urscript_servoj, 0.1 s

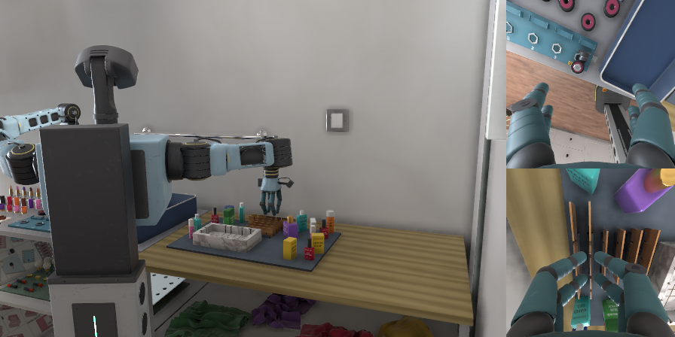R joints 88 63 -100 71 93 -79 -148, 520 -457 78, 0 0 -100, -91 42 1, 10, tips 19 -13 131, 19 13 131, -19 13 131, -19 -13 131. L joints 110 53 -98 89 -78 98 -54, 508 285 254, 0 0 -100, 0 -100 0, 112, tips 19 66 131, 19 -66 131, -19 -66 131, -19 66 131. Torso joints 656. Base. Camera -1180 -402 599, 98 1 -20, 0 -100 -2
servoj([1.5414, 1.1022, -1.7378, 1.2348, 1.6264, -1.3856, -2.5748]) # right
rq_move(233) # right
set_thumb([0.019, -0.013, 0.131]) # right
set_index([0.019, 0.013, 0.131]) # right
set_middle([-0.019, 0.013, 0.131]) # right
set_ring([-0.019, -0.013, 0.131]) # right
servoj([1.9277, 0.9293, -1.7159, 1.5545, -1.3605, 1.7156, -0.9458]) # left
rq_move(0) # left
set_thumb([0.019, 0.066, 0.131]) # left
set_index([0.019, -0.066, 0.131]) # left
set_middle([-0.019, -0.066, 0.131]) # left
set_ring([-0.019, 0.066, 0.131]) # left
set_torso([0.656])
set_base([0.000, 0.000, 0.0000])

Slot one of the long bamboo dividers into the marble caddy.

servoj([1.5222, 1.0963, -1.7388, 1.2277, 1.6244, -1.3647, -2.5751]) # right
rq_move(232) # right
